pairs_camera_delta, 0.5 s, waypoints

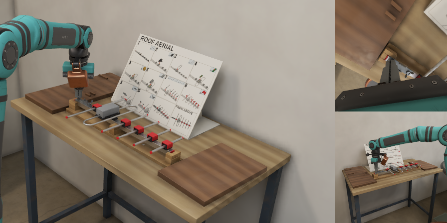R -337 -67 1632, -9 90 42, 99 4 11, 2. Camera 731, 8 -90 -42

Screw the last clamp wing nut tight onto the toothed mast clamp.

position x=+0 y=+0 z=-1 rotation rx=+0.2 ry=+2.2 rz=+1.3 grip=+36
